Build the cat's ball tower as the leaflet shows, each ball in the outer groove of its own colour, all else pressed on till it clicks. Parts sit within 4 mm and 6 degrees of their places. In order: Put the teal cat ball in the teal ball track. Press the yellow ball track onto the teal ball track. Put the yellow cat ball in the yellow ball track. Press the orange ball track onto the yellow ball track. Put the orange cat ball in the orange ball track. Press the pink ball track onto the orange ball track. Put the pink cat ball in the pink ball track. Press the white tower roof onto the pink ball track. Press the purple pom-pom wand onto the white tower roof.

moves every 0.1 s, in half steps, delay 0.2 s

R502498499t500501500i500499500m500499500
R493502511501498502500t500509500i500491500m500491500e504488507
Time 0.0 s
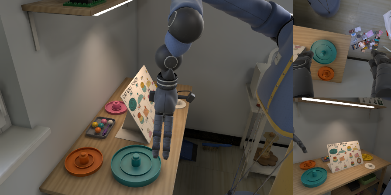C530 R514618403500600499486499401152t500408677i515590678m485590678e538508507

R478510530499496503500t500512500i500488500m500488500e510472518
R467514547499494503500t500511499i500489499m500489499e503482535
R463518554497492503500t500508499i500490499m500490499e494500546
R462520557497490505500t500506500i500489500m500489500
R460518557497490505500t500506500i500488500m500488500
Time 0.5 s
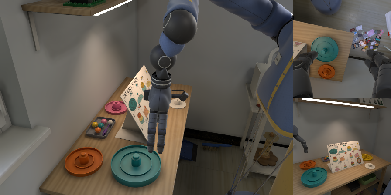C530 R508621410498600499489499401133t500421677i515577678m485577678e539504510

R460518553497490505500t500506500i500488500m500488500
R462518552497488505500t500507500i500488500m500488500
R462520552499488504500t500508500i500488500m500488500e489524550
R460518553497488505500t500509500i500488500m500488500e489526552
R458520553497488505500t500509500i500488500m500488500
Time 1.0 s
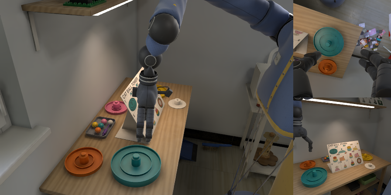C530 R497627425494600496500496400105t500431677i515558678m485558678e537505524

R461518555498488507500t500509500i500488500m500488500
R461518555498488507500t500509500i500488500m500488500
R462518552498488507500t500510500i500488500m500488500
R460520551499488504500t500510500i500488500m500488500
R460520551499486504500t500512500i500488500m500488500
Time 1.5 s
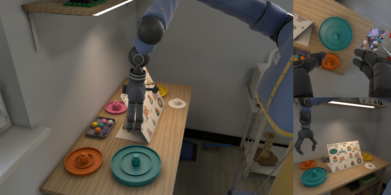C530 R486632439490599493511494401072t500445677i515540678m485540678e536510537

R460518551497486505500t500512500i500495500m500495500e501510542
R460518553498486507500t500512500i500495500m500495500
R460516553498486507500t500512500
R460518553498486507500t500501500i500498500m500498500
R460518553497488505500t500509497i500492498m500492498
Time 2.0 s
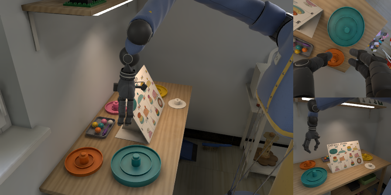C530 R474638453487599490524494403042t500463677i515528678m485528678e536512548

R460520553497488505500t500505500i500499500m500499500
R460520551497486505500t500509498i500495499m500495499e503516535
R460520553498486507500t500516496i500489497m500489497
R462518552498486507500t500502500i500501500m500501500
R462520552497488505500t500495502i500506501m500506501
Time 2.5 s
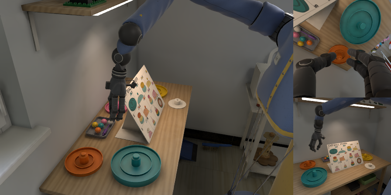C530 R463644468484598486536492407026t500474675i515522677m485522677e536516559

R460522553499488504500i500509502m500509502
R462524550499488504500
R464524552499488503500e499526523
R465524553497490503500e499526523
R467526553497490503500e498526520
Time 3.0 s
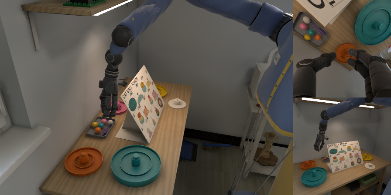C530 R452650482483597483547493412031t500473676i515526678m485526678e537521567

R469532552498490501500
R471534554498492501500e495548525
R477538552498492501500
R481538552498492501500
R483538552497492499500e499556530
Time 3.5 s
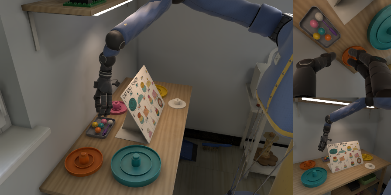C530 R443659496484596479555491417031t500472676i515526678m485526678e537528573

R486540553497494499500e497568530
R488544552497496499500e499554521
R488546548497496499500e497544511
R491546545499496498500
R497546535499496498500
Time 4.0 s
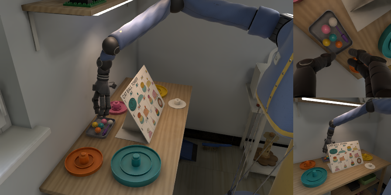C530 R438671510487596475560488421031t500472676i515526678m485526678e537540581

R503542522499498498500
R505528509e497538503
R503510501e499526503
hold
hold
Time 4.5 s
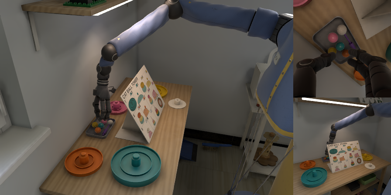C530 R437681517489596474561486422031t500472676i515526678m485526678e537548583

hold
hold
hold
R503496497
hold
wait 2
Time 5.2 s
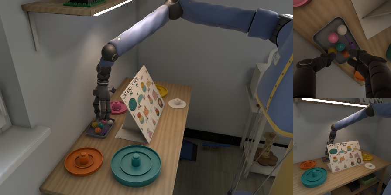C530 R437681517489596474561486422031t500472676i515526678m485526678e537549583

R500514500
R501534502
R501546504
R501544504
R501536504
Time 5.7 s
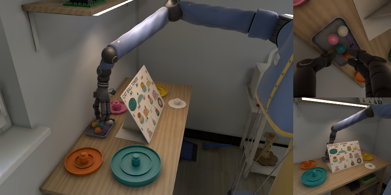C530 R437686518489596474561486422031t500472676i515526678m485526678e536552583

R503526501
R501514504
R500502506
R500498506
R501500502
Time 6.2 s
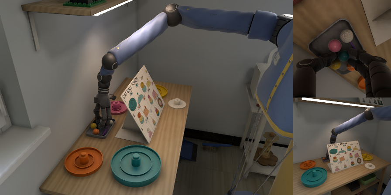C530 R437694519489596474561486422031t500472676i515526678m485526678e536558582

hold
hold
hold
hold
Rt500504500i500496500m500496500
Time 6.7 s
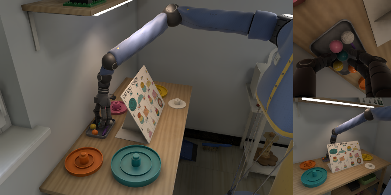C530 R437694520489596474561486422031t500472676i515526678m485526678e536558582

hold
Rt500504500i500496500m500496500
Rt500499500i500501500m500496500
Rt500501500i500499500m500499500
Rt500504499i500497499m500498499
Rt500507498i500495499m500498499
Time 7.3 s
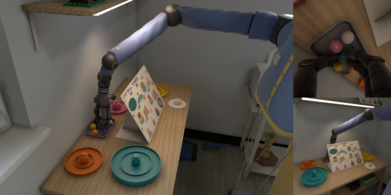C530 R437694520489596474561486422026t500475677i515524678m485523678e536558582

Rt500505498i500497499
Ri500496499m500497499
hold
R499488496502500499500t500505499m500496499
R494474494
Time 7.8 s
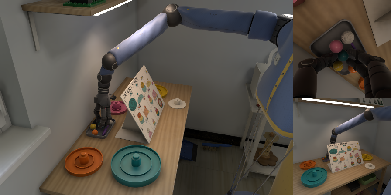C530 R437694520489596474561486422024t500476676i515523678m485523678e536558582

R490454482502504499500
R488440468504508499500
R489434447504514499500e486468456
R490438425504520499500
R496448409506524498500i500495499
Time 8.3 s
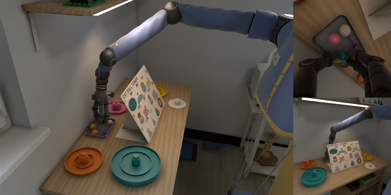C530 R435686517489596476559487420024t500476676i515523678m485522678e535554580

R500460401506526498500t500506498m500495499
R507472397506528498500t500507497i500494498
R512480395504530501500e481502435
R523484396505532503500t500507498i500493498m500494498
R535488400506534504500
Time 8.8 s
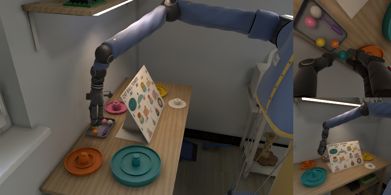C530 R434675494486597483540490409024t500477676i515523678m485522678e531549566

R547492407504536505500
R554492415502536506500
R562492419502534506500e492506463
R569494421502532506500e493500460
R571496422501532508500
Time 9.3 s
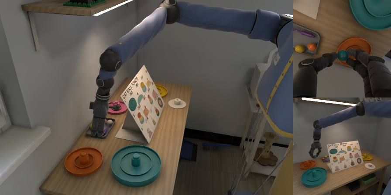C530 R443672470478597491509493401023t500476676i515523678m485522678e528549554

R572502430500530506500
R564508439499524504500
R555516449499516504500
R543524465499510504500e495518470
R532528481499506503500
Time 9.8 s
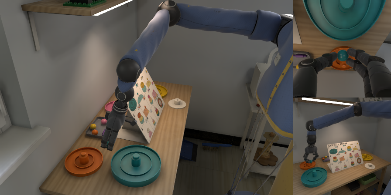C530 R461672451471596498483493402023t500476676i515523678m485522678e526550544

R517524494
R508512499
hold
hold
R501516496
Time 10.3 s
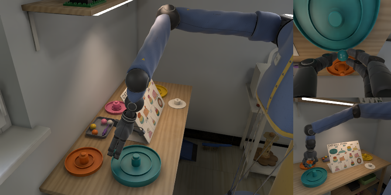C530 R467678447469595499477492403023t500476676i515523678m485522678e526554541

R500536494
R503544495
R501536496
R501530497
R501520497
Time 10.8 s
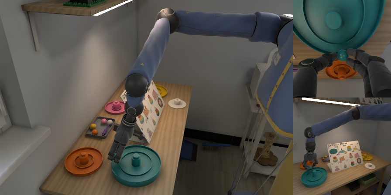C530 R467685446470595499477492403023t500476676i515523678m485522678e526558540

R503510497
hold
hold
hold
R502498499t500504499i500497499m500497499
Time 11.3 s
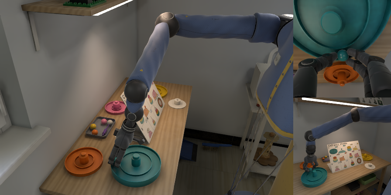C530 R467690446469595499478492403023t500476676i515523678m485522678e525562539

Rt500501500i500499500m500499500
Rt500499500i500502500m500502500
Rt500497500i500503500m500503500
Rt500496500i500504500m500504500
Rt500492500i500508500m500508500
Rt500486500i500514500m500515500
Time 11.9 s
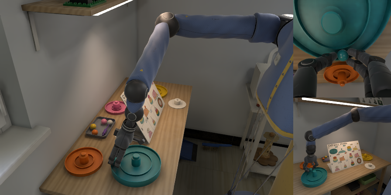C530 R467690446469595499478492403027t500474677i515525678m485523678e525562539

hold
hold
hold
hold
hold
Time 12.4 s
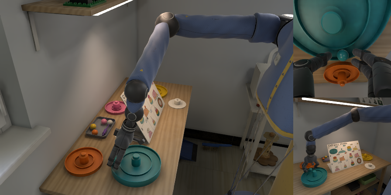C530 R467690446469595499478492403056t500460677i515539678m485538678e525562539

R501486497e499492496
R501468497
R514446504500498500500
R534434514502494499500
R555432526502492499500e509450548
R581450537501490497500e512456555
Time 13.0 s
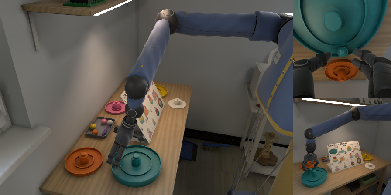C530 R468684446469595499478492403058t500459677i515540678m485539678e526558541

R596472544501490497500e513470561
R601484545501488497500
R601494547503488497500
R602496549503488495500
R600498554503486495500e518488561
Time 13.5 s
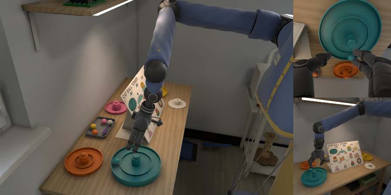C530 R489673456469595497487493401058t500459677i515540678m485539678e529547556

R594496562503486497500
R586496571503486497500
R579498582503484495500
R567498590503484495500e540496598
R556498595503484495500e549494604
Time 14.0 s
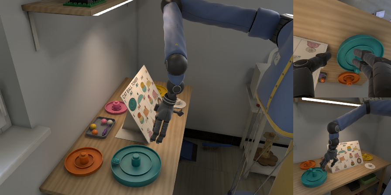C530 R513673472471596495499495400058t500459677i515540678m485539678e534544573

R547498598503484495500e557498612
R538498605503484497500e567502617
R532496605503484497500e577500620
R532496605503484497500e585502620
R532496605503484497500e592504615
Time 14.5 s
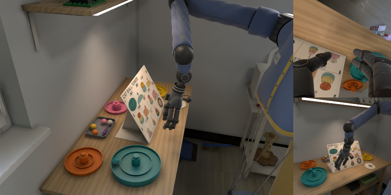C530 R527673498475597493514496401058t500459677i515540678m485539678e547543601

R530496606503484497500e600504613
R530498606503484497500e603506603
R530496606503484497500e610508599
R530496606503484497500e617510595
R532496605503484497500e621510587
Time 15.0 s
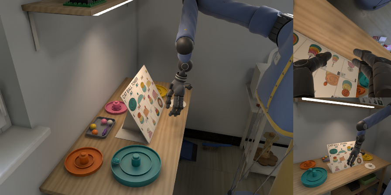C530 R535672527478597491529498404058t500459677i515540678m485539678e571543630

R530494604503484497500e625512581
R530496604503484497500e624516571
R530498606503484497500e623516561
R530496606503484497500e622516553
R526496605503486497500e623532548
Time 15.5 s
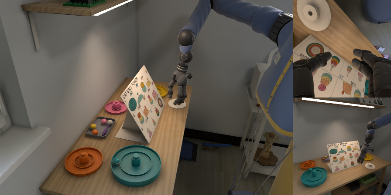C530 R542672556482598490544499410058t500459677i515540678m485539678e602546653

R516496606504486499500e619544541
R501496607504486499500e595532528
R487496607503486497500e571514519
R468496603503486497500
R452498598504486499500
